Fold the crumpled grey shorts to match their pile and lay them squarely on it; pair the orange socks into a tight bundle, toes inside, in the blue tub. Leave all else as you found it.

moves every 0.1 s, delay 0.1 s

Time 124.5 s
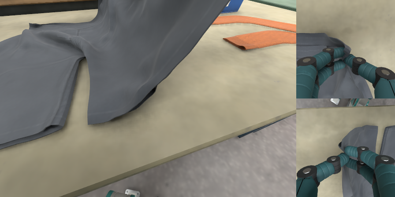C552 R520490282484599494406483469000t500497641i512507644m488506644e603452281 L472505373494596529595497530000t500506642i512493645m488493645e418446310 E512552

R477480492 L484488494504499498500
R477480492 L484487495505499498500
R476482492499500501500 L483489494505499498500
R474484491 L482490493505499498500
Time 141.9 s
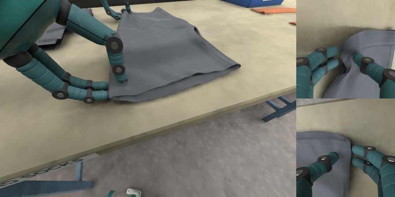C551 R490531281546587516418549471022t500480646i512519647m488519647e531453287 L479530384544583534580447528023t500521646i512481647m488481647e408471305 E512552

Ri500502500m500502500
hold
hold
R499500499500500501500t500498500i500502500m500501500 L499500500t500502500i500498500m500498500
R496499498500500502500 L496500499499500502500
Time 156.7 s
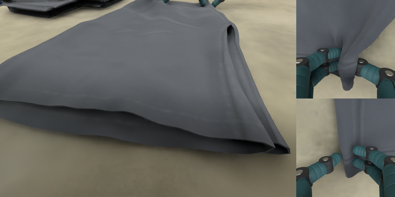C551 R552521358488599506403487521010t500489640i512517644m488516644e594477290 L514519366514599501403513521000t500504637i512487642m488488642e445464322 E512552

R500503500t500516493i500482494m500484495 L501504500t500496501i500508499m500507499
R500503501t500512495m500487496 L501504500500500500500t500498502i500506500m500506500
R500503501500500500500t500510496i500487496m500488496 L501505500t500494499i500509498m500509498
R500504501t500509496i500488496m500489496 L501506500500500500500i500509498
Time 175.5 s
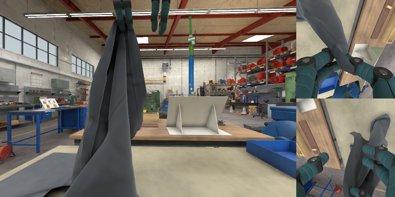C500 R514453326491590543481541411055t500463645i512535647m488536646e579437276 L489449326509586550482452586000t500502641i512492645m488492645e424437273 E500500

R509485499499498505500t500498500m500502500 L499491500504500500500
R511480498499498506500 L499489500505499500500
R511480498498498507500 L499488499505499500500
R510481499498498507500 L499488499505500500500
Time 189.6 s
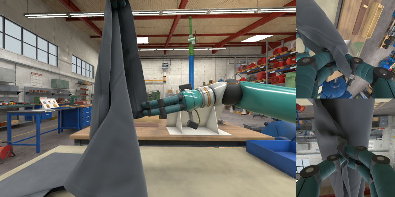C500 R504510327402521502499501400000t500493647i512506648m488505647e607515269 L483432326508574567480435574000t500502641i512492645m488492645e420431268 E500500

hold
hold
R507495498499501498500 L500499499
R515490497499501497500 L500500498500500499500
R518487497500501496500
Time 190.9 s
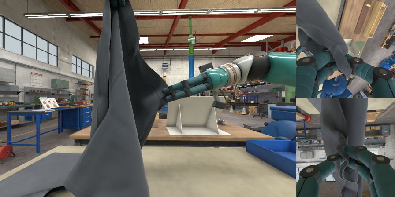C500 R520500325406533505494499400000t500493647i512506648m488505647e619502265 L484432325510575565478438575000t500502641i512491645m488492645e419432268 E500500

R518487497500501496500 L500501498
R518483496500502494500 L499501497498500499500
R519480494500503492500 L499501495498501499500
R519478493501504491500 L499501494498501499500
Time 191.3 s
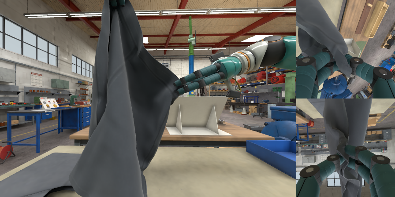C500 R528494324408540507492499400000t500493647i512506648m488505647e623496263 L484433324511576564478439576000t500502641i512491645m488492645e419432268 E500500

R519478492501503491500 L500501494498500499500
R520478493501503491500e510472491 L500501494497500498500
R520478494501503491500 L500501494
R519478493501504491500 L499502494498500499500e496499497
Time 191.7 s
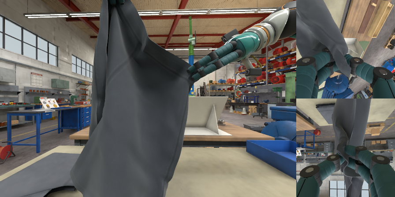C500 R537485321415551512487502401000t500493647i512506648m488505647e628485259 L484434321514578561477442578000t500502641i512492645m488492645e418433268 E500500

R519478493501504492500 L500501494497501499500e495496494
R519478492501503492500 L500501494497501498500e495495494
R520478493500503491500 L500502494e495498496
R519478494500504491500 L499501494498500499500e496499497
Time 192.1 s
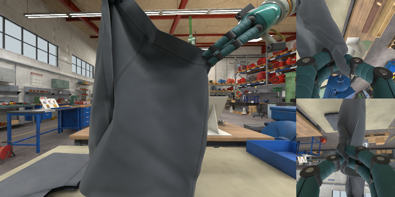C500 R546476318423561517482505402000t500493647i512506648m488505647e630475255 L484434319516580558476446581000t500502641i512492645m488492645e416432266 E500500

R518477493501504491500 L500501493497500499500
R515477492502504490500 L500503493497501498500
R511475490503503489500 L500503492497501498500
R508476490503503489500 L499504491496501499500
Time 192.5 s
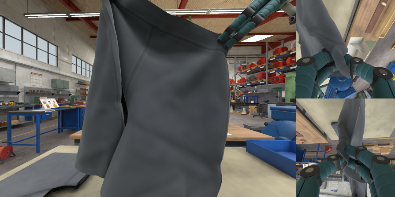C500 R553466316433571523477510403000t500493647i512506648m488505647e630466253 L484435316518581555476449583000t500502641i512492645m488492645e415431265 E500500

R508476490503504489500 L499504490496501499500
R509475490503504488500 L499504491496501499500
R508475489503504488500 L499504491496501499500
R508475489503504489500 L499504491496500499500
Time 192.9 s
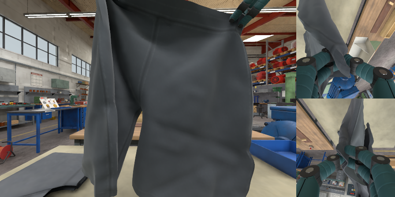C500 R558456312447580529475518405000t500493647i512506648m488505647e628458254 L483437312521584551476454586000t500502641i512492645m488492645e413432265 E500500

R508475490503504489500 L500504491496500499500
R508475490503503489500e490477499 L500504491496501499500
R508477491503503489500e491476496 L499504491497501499500
R505485493502503493500 L499502494498501499500
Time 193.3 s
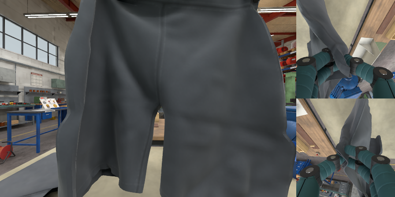C500 R561445307463586535474527407000t500493647i512506648m488505647e623449254 L484439308522586545476460588000t500502641i512492645m488492645e412433265 E500500

R502495497
hold
hold
hold
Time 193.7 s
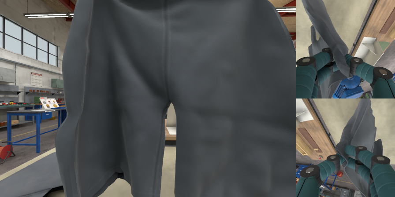C500 R563441306469587538473530408000t500493647i512506648m488505647e622445254 L484440306524587544477462589000t500502641i512492645m488492645e411433265 E500500

hold
hold
hold
hold
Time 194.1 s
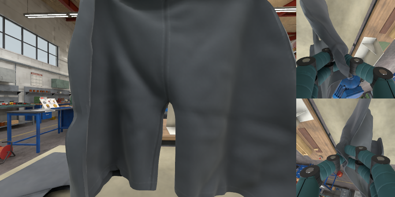C500 R563441306469587538473530408000t500493647i512506648m488505647e622445254 L484440306524587544477462589000t500502641i512492645m488492645e411433265 E500500

hold
hold
hold
hold
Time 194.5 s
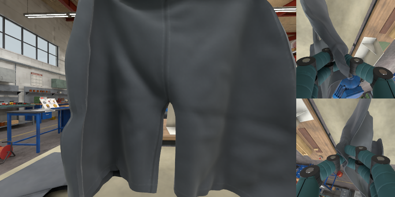C500 R563441306469587538473530408000t500493647i512506648m488505647e622445254 L484440306524587544477462589000t500502641i512492645m488492645e411433265 E500500

hold
hold
hold
hold
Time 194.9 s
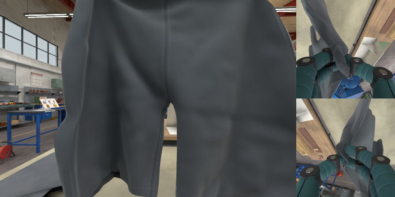C500 R563441306469587538473530408000t500493647i512506648m488505647e622445254 L484440306524587544477462589000t500502641i512492645m488492645e411433265 E500500

hold
hold
hold
hold
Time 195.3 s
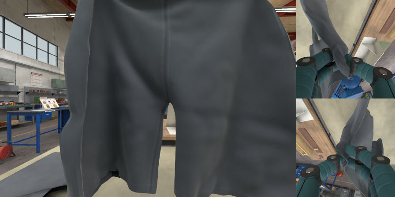C500 R563441306469587538473530408000t500493647i512506648m488505647e622445254 L484440306524587544477462589000t500502641i512492645m488492645e411433265 E500500

hold
hold
hold
hold
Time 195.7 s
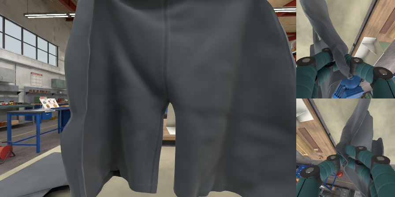C500 R563441306469587538473530408000t500493647i512506648m488505647e622445254 L484440306524587544477462589000t500502641i512492645m488492645e411433265 E500500

hold
hold
hold
hold
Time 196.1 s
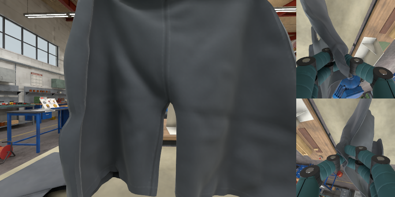C500 R563441306469587538473530408000t500493647i512506648m488505647e622445254 L484440306524587544477462589000t500502641i512492645m488492645e411433265 E500500

hold
hold
hold
hold
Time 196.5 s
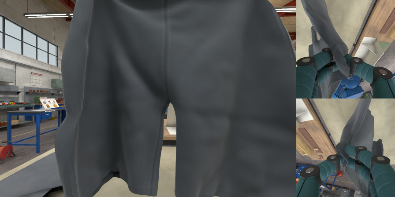C500 R563441306469587538473530408000t500493647i512506648m488505647e622445254 L484440306524587544477462589000t500502641i512492645m488492645e411433265 E500500

hold
hold
hold
hold
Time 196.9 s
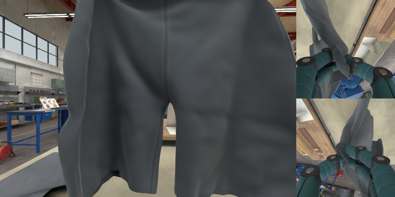C500 R563441306469587538473530408000t500493647i512506648m488505647e622445254 L484440306524587544477462589000t500502641i512492645m488492645e411433265 E500500

hold
hold
hold
hold
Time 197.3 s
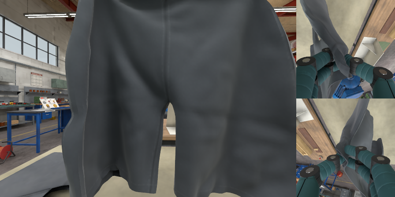C500 R563441306469587538473530408000t500493647i512506648m488505647e622445254 L484440306524587544477462589000t500502641i512492645m488492645e411433265 E500500

hold
hold
hold
R498501497500496498500e500495496 L496500497500504502500
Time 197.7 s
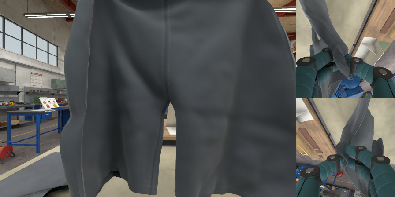C500 R563441306469587538473530408000t500493647i512506648m488505647e622445254 L484440306524587544477462589000t500502641i512492645m488492645e411433265 E500500

R495501493501492495500 L493501493500508504500
R493500490501491495500e499494496 L492500490499510506500e493497493
R493502490500491495500e499493496 L492502490499511506500e493495491
R494502490500491494500e499492495 L493501491499511506500e494497493
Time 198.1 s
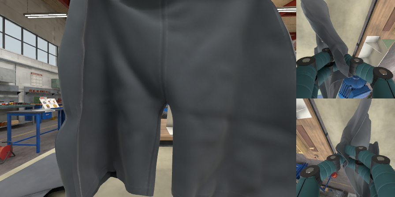C500 R561442303471589536483532407000t500493647i512506648m488505647e621443252 L482440304524588541487461591000t500502641i512492645m488492645e410433263 E500500

R493501490501491494500 L493500490499511505500
R493502491500491495500 L493501491499511505500
R493501490500490495500e497495499 L492500491499511506500e495497494
R493501490500490494500e498492496 L493500491499510506500e494494490
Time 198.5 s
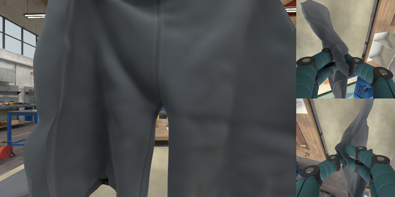C500 R558442299474591533498533406000t500493647i512506648m488505647e620440252 L479441299524590536505462592000t500502641i512492645m488492645e408433262 E500500

R493501489501491494500e497493497 L494500489499510505500e495495492
R493502490501491494500e497496500 L494501489499511505500
R493501491500491495500e497494499 L493501491499511505500e496498495
R493502491500491495500e497492497 L493502491499511506500e496495492
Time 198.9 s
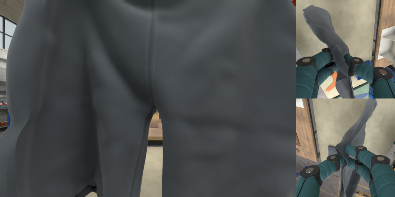C500 R555443295478593530514534407000t500493647i512506648m488505647e619437251 L477441295523592531522464591000t500502641i512492645m488492645e406431259 E500500

R494501490500491495500e497494498 L494501491500510505500e496496493
R496499493501494496500 L497498493500506503500
R499501498
L500500501
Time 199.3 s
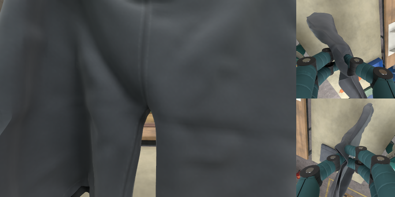C500 R553443291481594528527533409000t500493647i512506648m488505647e617435250 L474442292521594528536466587000t500502641i512492645m488492645e404430256 E500500

hold
hold
E500504
E500523
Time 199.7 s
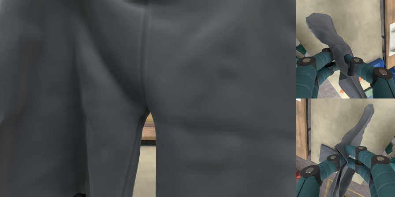C500 R553443291481594528527532409000t500493647i512506648m488505647e617435250 L474442292520594527536467587000t500502641i512492645m488492645e404430256 E500500

E500550
E500572
E500574
E500553
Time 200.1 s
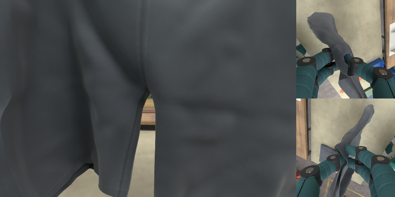C509 R553440290481594528527533410000t500493647i512506648m488505647e617431250 L474438291520594528536467587000t500502641i512492645m488492645e404426255 E500509

hold
hold
hold
hold
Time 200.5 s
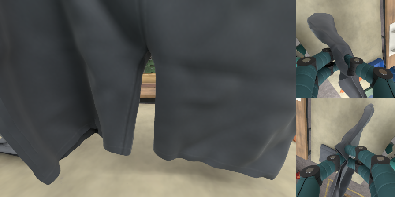C519 R553436290481594528528533410000t500493647i512506648m488505647e617427249 L474434290520594528536467587000t500502641i512492645m488492645e404422255 E500520

hold
hold
hold
hold
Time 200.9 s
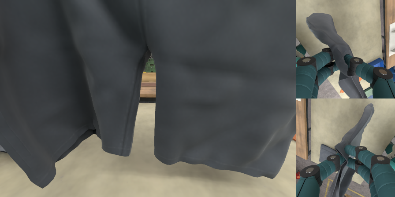C520 R553435290481594528528533410000t500493647i512506648m488505647e617427249 L474434290520594528536467587000t500502641i512492645m488492645e404422255 E500520

hold
B498500500
B491499500
B480498499
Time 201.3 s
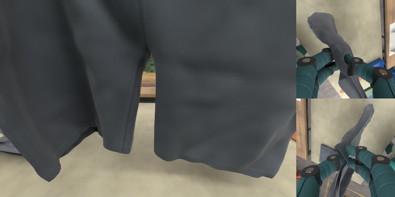C520 R552436290481594528528532410000t500493647i512506648m488505647e617427249 L474434291520594527536467587000t500502641i512492645m488492645e404422255 E500520

B468497499
B457495499
B448494498
B441493498
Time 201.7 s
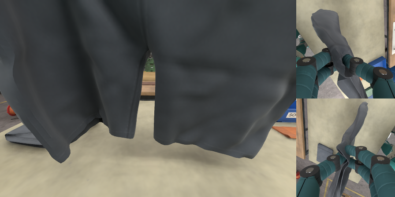C520 R552435290481594528528532409000t500493647i512506648m488505647e617427249 L474434290520594527536467587000t500502641i512492645m488492645e404422254 E500520

B437493498
B435493498
R500499498 B435493498
B437493498
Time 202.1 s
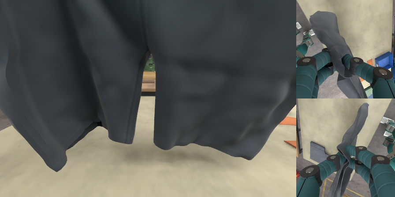C520 R553436290481594528528532410000t500493647i512506648m488505647e617427249 L474434291520594527536467587000t500502641i512492645m488492645e404422255 E500520

B442494498
B449494498
L499500501500501500500 B457495499
B466496499
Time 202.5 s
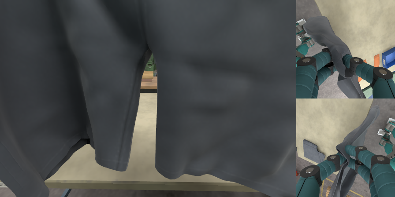C519 R552435290481594528528533410000t500493647i512506648m488505647e617427250 L474434290520594528536466587000t500502641i512492645m488492645e404422256 E500520

B478498499
L499500503 B490499500
hold
hold
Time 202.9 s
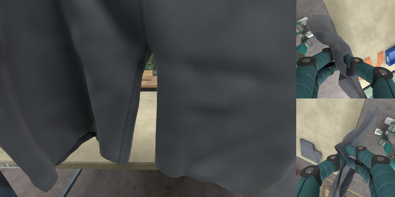C519 R552435290481594528528533410000t500493647i512506648m488505647e617427250 L474434290521594528537466587000t500502641i512492645m488492645e404422256 E500520

hold
hold
hold
hold
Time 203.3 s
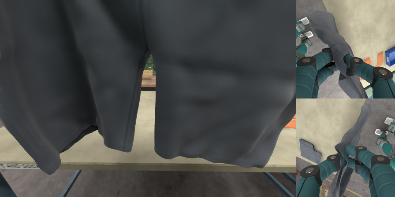C520 R552435290481594528528532410000t500493647i512506648m488505647e617427249 L474434290521594527537467587000t500502641i512492645m488492645e404422255 E500520

hold
hold
hold
R500500499 L500499499
